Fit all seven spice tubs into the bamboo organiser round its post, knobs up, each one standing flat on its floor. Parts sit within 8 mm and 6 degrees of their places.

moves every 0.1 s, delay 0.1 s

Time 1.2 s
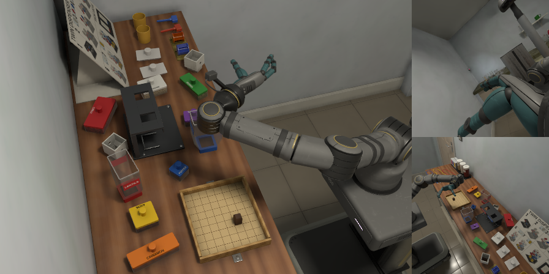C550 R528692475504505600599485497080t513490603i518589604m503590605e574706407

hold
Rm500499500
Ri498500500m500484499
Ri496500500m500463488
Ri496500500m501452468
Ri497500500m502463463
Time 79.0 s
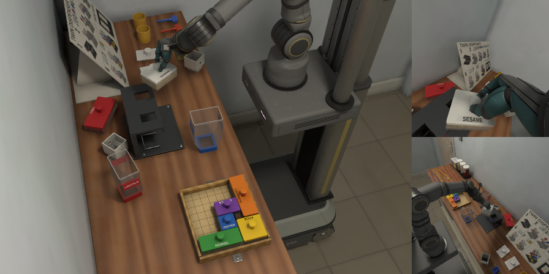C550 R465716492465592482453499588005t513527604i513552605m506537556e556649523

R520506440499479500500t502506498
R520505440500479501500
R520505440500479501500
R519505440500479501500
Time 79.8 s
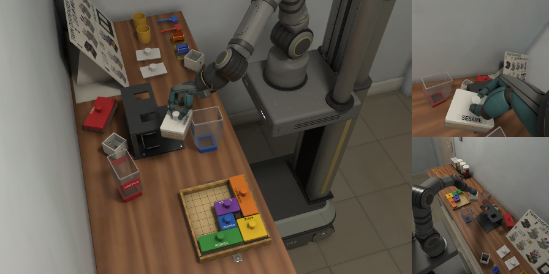C550 R480720448477591466416498554004t514527604i513552605m506537556e549651515

R519509440500482500500
R519512441499483500500
R518517442499484501500
R518523444499485501500
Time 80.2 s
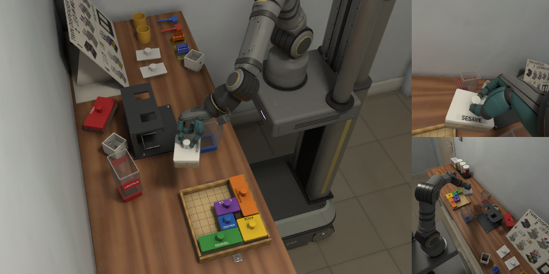C550 R487724426485592463406498534004t514527604i513552605m506537556e542656506

R517531449499486500500
R515537454499488500500
R511543465499492500500
R508545475
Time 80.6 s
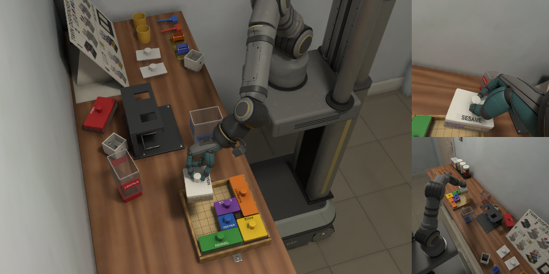C550 R494735408491591461402498518004t514527604i513552605m506537556e536665494

R504540486500498500500t500505499
R501531494
R500519499
R499511501
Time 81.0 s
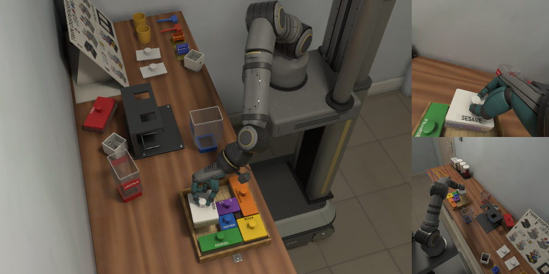C550 R495749402492592461401498515005t514527604i513551605m506537556e534671488

hold
hold
hold
hold
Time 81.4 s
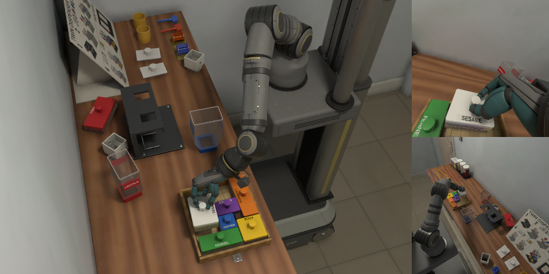C550 R495751402492591460401498515005t514527604i513551605m506537556e534671487

hold
hold
hold
hold
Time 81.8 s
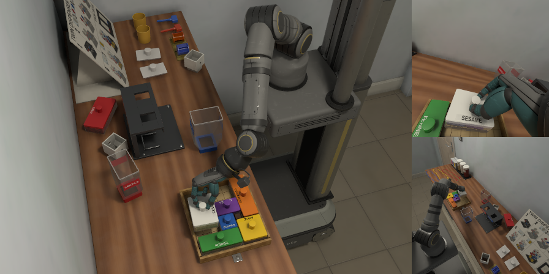C550 R495751402492591460401498515005t514527604i513551605m506537556e534671487

R500500502499499501500
R501502502499496502500
R501504501499493502500
R501506501499494502500
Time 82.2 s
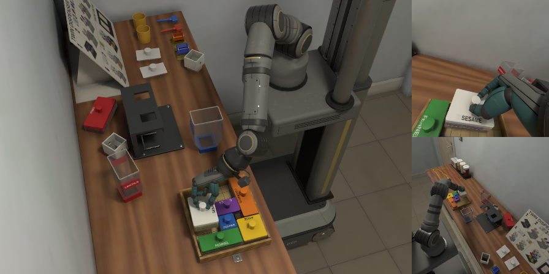C550 R496752402491591459401496512005t514527604i513551605m506537556e535671488

R500506501
R500506501
R500506501
R500506501
